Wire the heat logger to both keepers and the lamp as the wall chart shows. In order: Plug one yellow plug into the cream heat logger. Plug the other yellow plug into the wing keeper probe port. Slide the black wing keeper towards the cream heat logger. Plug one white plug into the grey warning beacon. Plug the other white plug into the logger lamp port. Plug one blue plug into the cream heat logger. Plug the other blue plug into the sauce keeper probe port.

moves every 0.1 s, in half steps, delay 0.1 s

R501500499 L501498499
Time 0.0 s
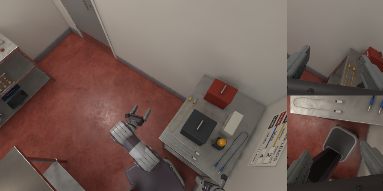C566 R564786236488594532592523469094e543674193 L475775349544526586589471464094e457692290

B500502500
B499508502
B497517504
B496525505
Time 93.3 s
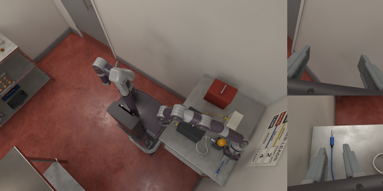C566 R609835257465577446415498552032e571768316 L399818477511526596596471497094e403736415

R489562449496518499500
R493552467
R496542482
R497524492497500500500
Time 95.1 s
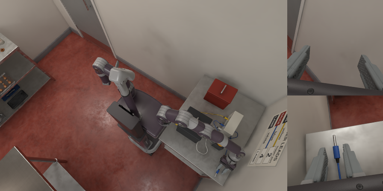C566 R607853248461576448420500560032e574782309 L399818477511526596596471497094e403736415

R494528497
R497520500
R499514501
hold
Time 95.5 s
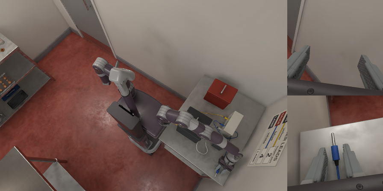C566 R606859247461576448420500560031e574787308 L399818477511526596596471497094e403736415

R499500501500500500503
hold
R500500500500500500466
hold
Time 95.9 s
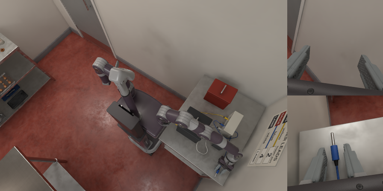C566 R606859247461576448420500560034e574787308 L399819477511526596596471497094e403736415

hold
hold
R499496501
R499488501
R499476501
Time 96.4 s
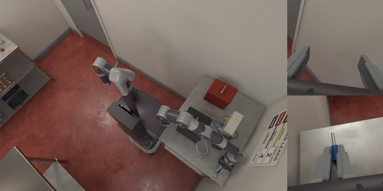C566 R606859247461576448420500560013e574786308 L399819477511526596596471497094e403736415

R499464501
R499460501
R499460501
R499470501
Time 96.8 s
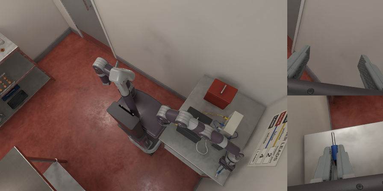C566 R606852247461576448420500560013e573781308 L399818477511526596596471497094e403736415

R499484501
hold
hold
hold
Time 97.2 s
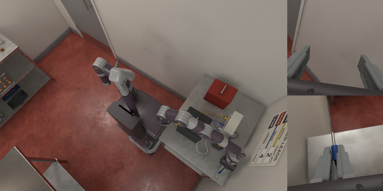C566 R606849247461576448420500560013e573780308 L399818477511526596596471497094e403736415

R508478514500498500500
R518456530500496500500
R534440551500490500500
R545434565499486501500e507466544 Le499500501
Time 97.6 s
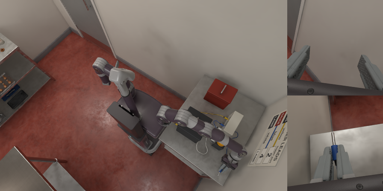C566 R608844250462576447419500558013e573777310 L399818476510526596596471497094e403736415

R552432575499482501500e508466548
R553434579500480500500e508464548
R549436584500478500500e503460551
R539440588500478500500e496458555
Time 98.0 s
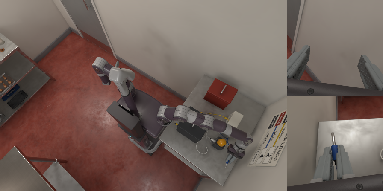C566 R619830266469575442412500547013e575769320 L399818477511526596596471497094e402736416

R521442592500476500500e481450555
R502446596500474500500
R478456595499474501500
R460466593500474503500
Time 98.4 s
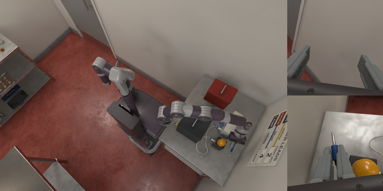C566 R622818288482574435404501527013e567755335 L399819477510526596596471497094e402736416

R451474593501472501500
R449480593501472501500
R449484593500470503500
R453488595500470503500
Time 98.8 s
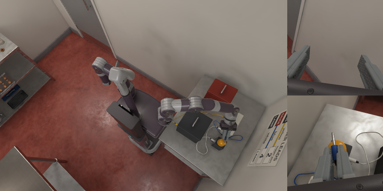C566 R612814307496574433400501506013e551744344 L399819477510526596596471497094e402736416

R460490599500470503500e440462534 Le501500499
R468490602501470501500
R475492603501468501500
R480494605501468501500
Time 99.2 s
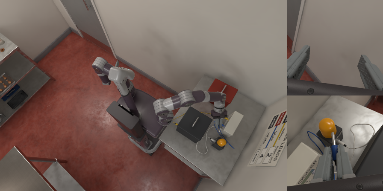C566 R604812328512573433401500483013e539738351 L399819477510526596596471497094e402736416

R483496607499468501500
R485500607499470501500
R484502609501470501500
R481504609501468501500
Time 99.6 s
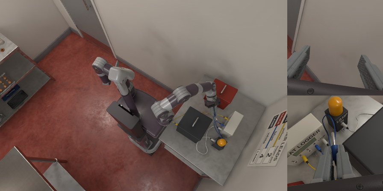C566 R601811350526572436408500462013e534737357 L399819477510526596596471497094e402736416

R475504606501468501500
R470506606500470500500
R463506604501472499500
R460508604501472501500
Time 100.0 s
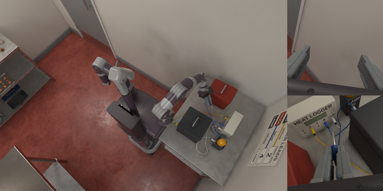C566 R595812370538572442417500445013e531737361 L399819477510526596596471497094e402736416

R461510603501472501500
R467512606501474501500
R478512612500474500500
R492516612500476500500
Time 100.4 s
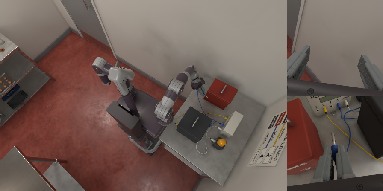C566 R587814394550572451430499428013e528739372 L399819477510526596596471497094e402736416

R508538602503480500500
R519566585503484500500
R528588565503488500500
R529596550503490500500
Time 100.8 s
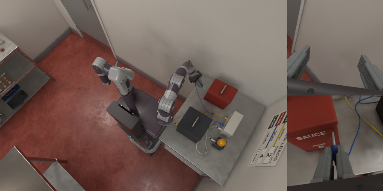C566 R590826413554572456438499421013e532749386 L399819477511526596596471497094e402736416

R528592531503492500500
R527582516501494499500
R524566502
R520550494
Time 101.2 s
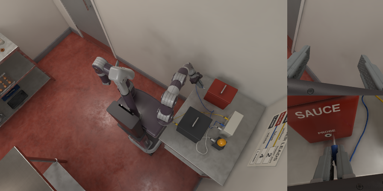C566 R595842417556571458441499419013e537761393 L399819477511526596596471497094e402736416

R511528492
hold
hold
hold
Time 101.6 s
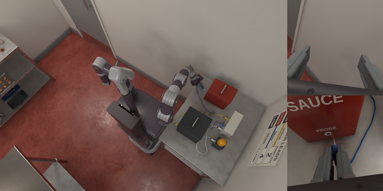C566 R596846417557571459442500419013e538763393 L399819477511526596596471497094e402736416

R501500499
hold
Re511468520
hold
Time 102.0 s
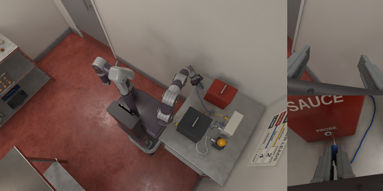C566 R597846417557571459442500419013e538763393 L399819477511526596596471497094e402736416

hold
hold
hold
hold
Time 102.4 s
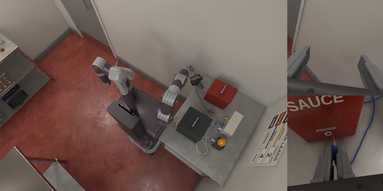C566 R597846417557571459442500419013e538763393 L399819477511526596596471497094e402736416

hold
hold
hold
hold
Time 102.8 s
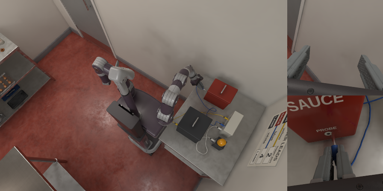C566 R597846417557571459442500419013e538763393 L399819477511526596596471497094e402736416

R504504501504498504500
R507512504507498507500
R510516507507498507500
R508516506503500506500
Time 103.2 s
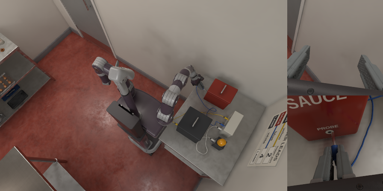C566 R597848418555574461442500418013e539763393 L399819477511526596596471497094e402736416

R508512503501500504500
R508508500
R507502496
R506500494
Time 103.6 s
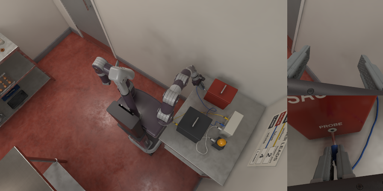C566 R599850418553576462442499418013e541765393 L399819477511526596596471497094e402736416

R507498493
R510498490
R511498489
R511500489
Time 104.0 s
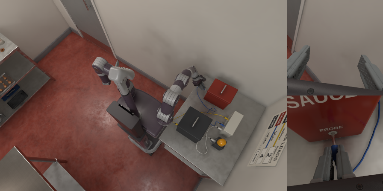C566 R601850417552576463442500418013e541765393 L399819477511526596596471497094e402736416

R511500492
R509498492
R509498492
R511498492
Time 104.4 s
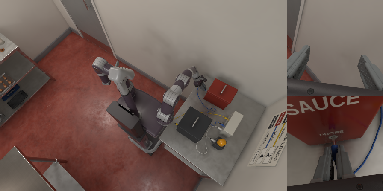C566 R602850416553576463442500418013e542765392 L399819477511526596596471497094e402736416

R513498490
hold
R510498490
R509500492
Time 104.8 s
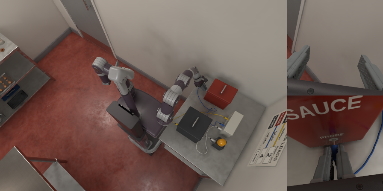C566 R604850415552576462442500418013e543764392 L399819477511526596596471497094e402736416

R511500492
R513500490
R514500489
R516500487
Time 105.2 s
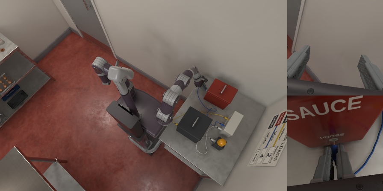C566 R604850415552577463442499418013e543764392 L399819477511526596596471497094e402736416

R517500486
R518500485
R518498485
R517498486
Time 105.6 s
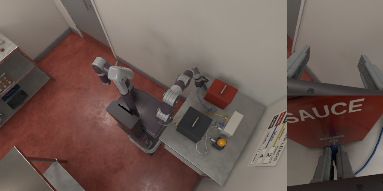C566 R604850415552577463442500418013e544764391 L399819477511526596596471497094e402736416

R517498486499500496500
R516498487
R513498490
R510498490
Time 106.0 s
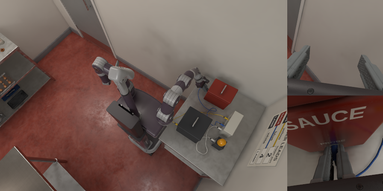C566 R606850413553577463442500418013e544764390 L399819477511526596596471497094e403736416

hold
hold
hold
R504498496
R503500497
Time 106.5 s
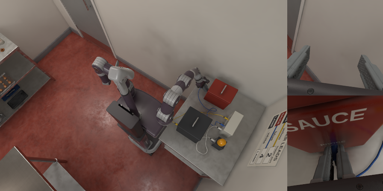C566 R607850413553577463442500418013e545764390 L399819477511526596596471497094e402736416

R499500499
hold
hold
hold
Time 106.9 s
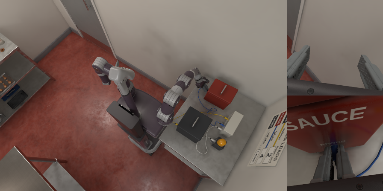C566 R607851413553576462442500418013e544765391 L399819477511526596596471497094e402736416

R501498496500500500510
hold
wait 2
R500498500
R494492503
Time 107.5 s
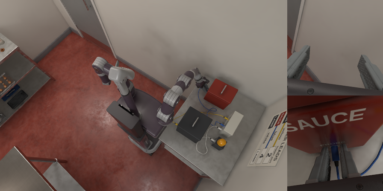C566 R607851413553576462442500418023e544765391 L399819477511526596596471497094e402736416

R490482507
R483468511
R476458515500500500529
R469456517
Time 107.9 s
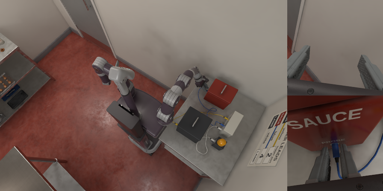C566 R605847415554576463442500418023e543762391 L399819477511526596596471497094e402736416

R460458517500500500540
R442450512500500500528
R424438508499500501520
R414432504
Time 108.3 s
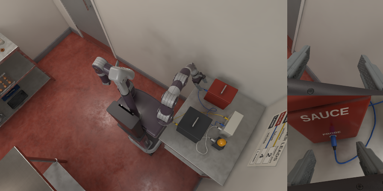C566 R596838418554576463443500418080e537756390 L399819477510526596596471497094e402736416

R414432501
R422440498500502500500
R435450497
R452462497
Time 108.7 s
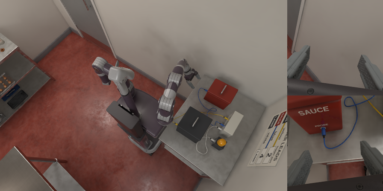C566 R577823419554576463443501418094e525744384 L399819477510526596596471497094e402736416

R465472498
R482484499
hold
hold
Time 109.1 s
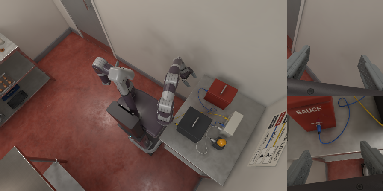C566 R570818419554576463443501418094e522742383 L399819477511526596596471497094e402736416

hold
R500500497
hold
hold
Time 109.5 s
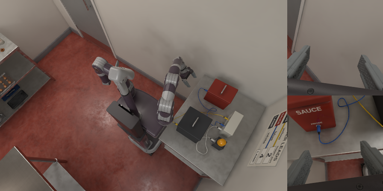C566 R570818419554576463443500418094e522742383 L399819477511526596596471497094e402736416

hold
hold
hold
hold
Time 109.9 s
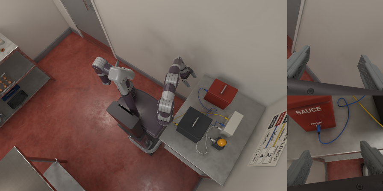C566 R570818419554576463443500418094e522742383 L399819477511526596596471497094e402736416

hold
hold
hold
hold
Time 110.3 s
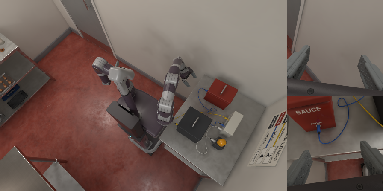C566 R570818419554576463443500418094e522742383 L399819477511526596596471497094e402736416

done
